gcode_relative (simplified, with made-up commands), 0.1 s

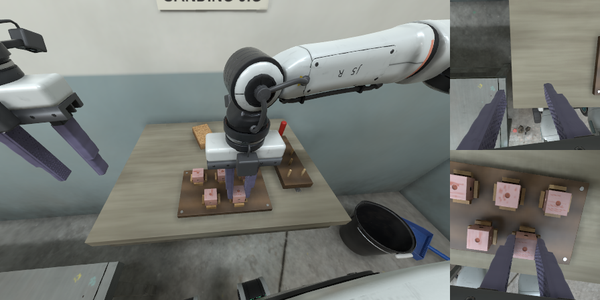R 331 -89 44, 0 0 -100, -13 -99 0, 29. L 389 218 138, 0 0 -100, 0 -100 0, 57. Base. Head -12 44. Camera 150 -17 369, 70 -15 -69, -21 -98 0

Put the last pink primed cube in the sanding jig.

T1 G91 G1 X-0.1 Y0.1 Z-2.0 A0.0 B0.0 C0.0 S46.3
